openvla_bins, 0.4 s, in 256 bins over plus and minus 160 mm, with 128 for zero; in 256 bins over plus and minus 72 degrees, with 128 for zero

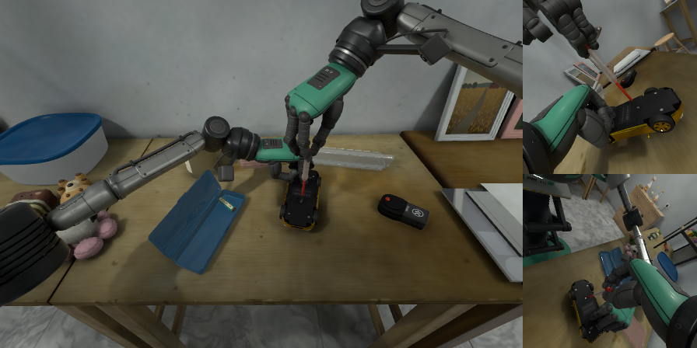R 85 -41 405, 1 75 66, -89 30 -33, 3, tips 15 39 125, 24 55 125, 6 57 125, -10 43 56, -22 42 51. L 94 15 531, 49 63 60, -87 38 32, 0, tips 21 -44 80, 17 -50 125, 6 -44 74, -10 -40 66, -22 -38 60. Base. Head 5 25. Camera 418, -2 -75 -67

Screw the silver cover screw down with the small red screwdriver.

122 129 128 129 137 128 0 128 128 128 128 128 128 128 128 128 128 128 128 128 128 128 128 128 128 128 128 128 0 128 128 128 127 127 128 128 128 128 128 128 128 128 128 128 128 128 128 128 128
